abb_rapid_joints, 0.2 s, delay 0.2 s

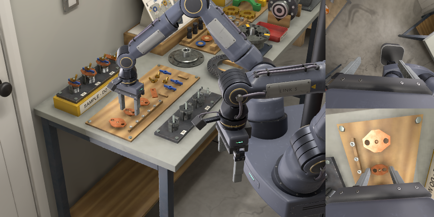R joints 16 39 -8 86 -18 50 -55, 498 -389 34, 0 0 -100, 70 -71 0, 56. L joints 1 -5 5 99 -20 87 6, 343 285 309, 0 0 -100, 0 -100 0, 110. Torso joints 520. Base. Camera 718 1267 1210, -17 -80 -58, -98 21 -1
T_ROB_R: MoveAbsJ [15.9,38.5,-7.6,85.9,-18.0,49.8,-55.2], vmax, fine, tool0;
T_ROB_R: g_MoveTo 56.5;
T_ROB_L: MoveAbsJ [1.0,-5.0,5.5,99.4,-19.5,87.4,5.7], vmax, fine, tool0;
T_ROB_L: g_MoveTo 110.0;
Set_torso [519.6];
Set_base [0.0,0.0,0.0];

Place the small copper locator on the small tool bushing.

T_ROB_R: MoveAbsJ [16.2,39.2,-7.7,85.9,-18.1,49.1,-55.3], vmax, fine, tool0;
T_ROB_R: g_MoveTo 16.5;
Set_base [-0.2,-0.1,0.0];
